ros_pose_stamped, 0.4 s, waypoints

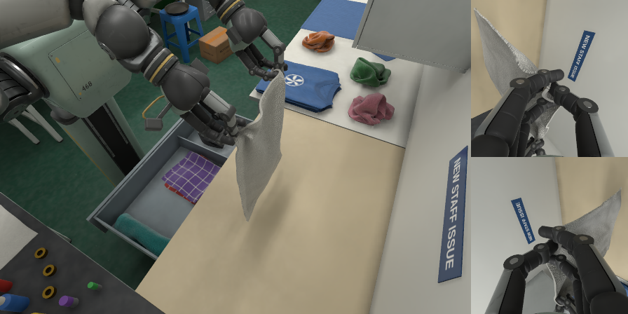R 665 -98 1246, 76 8 -65, -65 11 -75, 0, tips 0 4 139, 23 -6 141, 0 19 150, -23 -4 141. L 663 102 1241, 74 -9 -66, 67 10 74, 0, tips 0 5 144, 23 10 141, 0 -11 149, -23 10 141. Base. Camera 832 -359 1592, -32 49 -81, 87 49 -4
right_pose: {position: {x: 0.6652, y: -0.0984, z: 1.2459}, orientation: {x: -0.618, y: 0.665, z: -0.251, w: 0.335}}
right_gripper: {position: 0.0000}
right_thumb: {thumb_x: 0.0000, thumb_y: 0.0036, thumb_z: 0.1392}
right_index: {index_x: 0.0230, index_y: -0.0056, index_z: 0.1408}
right_middle: {middle_x: 0.0000, middle_y: 0.0188, middle_z: 0.1498}
right_ring: {ring_x: -0.0230, ring_y: -0.0038, ring_z: 0.1411}
left_pose: {position: {x: 0.6631, y: 0.1016, z: 1.2412}, orientation: {x: 0.624, y: 0.665, z: 0.244, w: 0.330}}
left_gripper: {position: 0.0000}
left_thumb: {thumb_x: 0.0000, thumb_y: 0.0049, thumb_z: 0.1440}
left_index: {index_x: 0.0230, index_y: 0.0102, index_z: 0.1407}
left_middle: {middle_x: 0.0000, middle_y: -0.0109, middle_z: 0.1490}
left_ring: {ring_x: -0.0230, ring_y: 0.0096, ring_z: 0.1408}
base: {forward: 0.0000, left: 0.0000, turn_left: 0.000}

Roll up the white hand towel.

right_pose: {position: {x: 0.6653, y: -0.0983, z: 1.2459}, orientation: {x: -0.618, y: 0.665, z: -0.251, w: 0.335}}
right_thumb: {thumb_x: 0.0000, thumb_y: 0.0140, thumb_z: 0.1320}
right_index: {index_x: 0.0230, index_y: -0.0059, index_z: 0.1407}
right_middle: {middle_x: 0.0000, middle_y: -0.0049, middle_z: 0.1407}
right_ring: {ring_x: -0.0230, ring_y: -0.0043, ring_z: 0.1407}
left_pose: {position: {x: 0.6631, y: 0.1017, z: 1.2413}, orientation: {x: 0.624, y: 0.665, z: 0.244, w: 0.330}}
left_thumb: {thumb_x: 0.0000, thumb_y: -0.0162, thumb_z: 0.1305}
left_index: {index_x: 0.0230, index_y: 0.0109, index_z: 0.1403}
left_middle: {middle_x: 0.0000, middle_y: 0.0110, middle_z: 0.1397}
left_ring: {ring_x: -0.0230, ring_y: 0.0107, ring_z: 0.1403}
base: {forward: 0.0001, left: 0.0000, turn_left: 0.000}
